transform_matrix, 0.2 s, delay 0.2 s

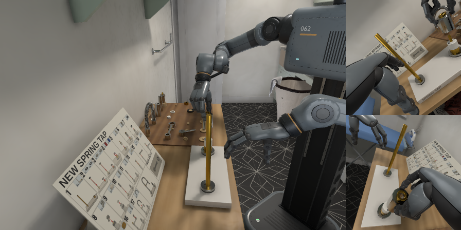R 482 -214 206, -9 17 -98, 91 41 -1, 24, tips 17 19 123, 26 73 125, 6 45 64, -14 43 56. L 541 46 185, 19 -18 -97, -68 68 -26, 96, tips 17 13 122, 29 -106 123, 6 -107 125, -18 -107 121. Base. Camera 983 374 570, -46 -78 -42, -85 53 -6
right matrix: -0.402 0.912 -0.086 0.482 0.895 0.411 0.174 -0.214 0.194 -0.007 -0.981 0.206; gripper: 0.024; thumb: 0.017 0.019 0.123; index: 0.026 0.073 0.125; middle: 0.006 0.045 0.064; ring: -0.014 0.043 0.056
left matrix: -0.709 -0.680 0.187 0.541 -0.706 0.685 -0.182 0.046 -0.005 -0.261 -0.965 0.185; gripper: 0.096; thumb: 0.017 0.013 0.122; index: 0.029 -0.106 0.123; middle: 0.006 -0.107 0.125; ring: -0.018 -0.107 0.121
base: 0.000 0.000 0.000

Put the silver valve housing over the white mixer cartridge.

right matrix: -0.441 0.893 -0.094 0.486 0.876 0.450 0.170 -0.203 0.194 -0.007 -0.981 0.167; gripper: 0.008; thumb: 0.023 0.050 0.114; index: 0.023 0.043 0.114; ring: -0.013 0.043 0.056
left matrix: -0.709 -0.680 0.187 0.541 -0.705 0.685 -0.183 0.046 -0.004 -0.262 -0.965 0.185
